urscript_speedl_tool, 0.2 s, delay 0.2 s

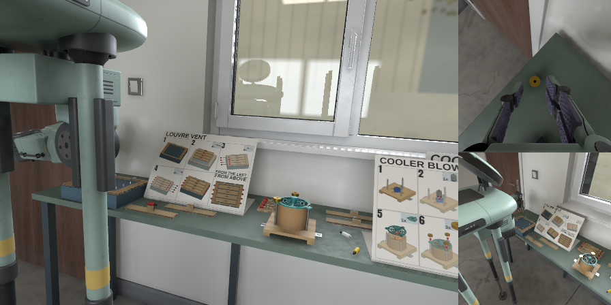R -619 326 1302, -13 94 31, 92 0 40, 42. Base. Camera 1114, 1 16 99, 100 -6 0

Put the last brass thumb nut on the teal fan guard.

speedl(in_tool([0.001, 0.005, 0.049, 0.03, 0.00, -0.09]), a=5)
rq_move(165)
set_base([0.000, 0.000, 0.00])
